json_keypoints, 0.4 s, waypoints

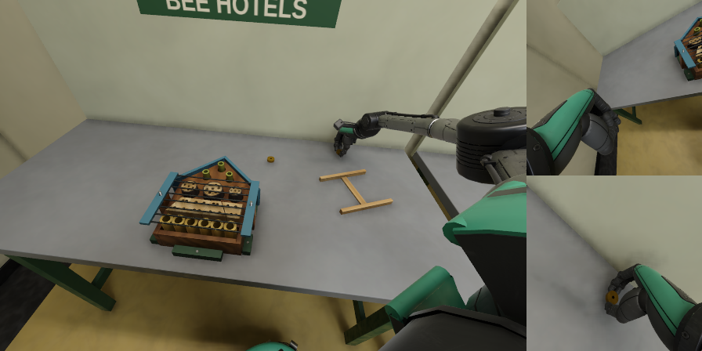R 548 -642 17, 1 0 -100, 91 -42 1, 20, tips 15 30 124, 23 64 125, 7 66 125, -10 41 58, -21 40 53. L 409 337 272, 0 0 -100, -99 16 0, 0, tips 22 -44 80, 17 -48 125, 6 -43 74, -10 -41 66, -22 -39 60. Base. Head -28 39. Camera 116 -41 511, 62 -37 -69, -47 -88 4
{"right": {"points": [547.3, -641.6, 137.3, 529.9, -633.4, 17.2, 566.6, -650.2, 17.5], "thumb": [15.2, 29.7, 124.0], "index": [23.4, 64.3, 124.8], "middle": [6.6, 65.8, 124.8], "ring": [-9.5, 40.7, 58.0], "little": [-21.1, 40.2, 52.7]}, "left": {"points": [409.6, 336.0, 392.3, 399.5, 338.3, 272.3, 419.2, 335.0, 272.3], "thumb": [21.5, -44.3, 80.1], "index": [17.3, -48.1, 124.6], "middle": [6.3, -43.4, 74.5], "ring": [-10.1, -40.5, 66.4], "little": [-22.3, -39.0, 59.9]}, "base": [0.0, 0.0, 0.000], "head": [-0.494, 0.684]}

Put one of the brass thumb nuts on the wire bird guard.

{"right": {"points": [547.3, -640.6, 194.6, 536.6, -635.6, 74.5, 559.8, -646.0, 74.7], "thumb": [15.6, 36.1, 122.7], "index": [23.8, 62.0, 124.6], "middle": [6.5, 62.0, 123.3], "ring": [-10.5, 41.6, 57.3], "little": [-21.2, 41.1, 51.9]}, "left": {"points": [409.7, 336.2, 392.1, 399.6, 338.4, 272.1, 419.3, 335.1, 272.1], "thumb": [21.8, -44.6, 80.4], "index": [17.2, -47.8, 124.9], "middle": [5.9, -43.5, 75.2], "ring": [-10.0, -40.5, 66.7], "little": [-22.1, -38.6, 60.4]}, "base": [0.0, -0.1, 0.000], "head": [-0.493, 0.683]}
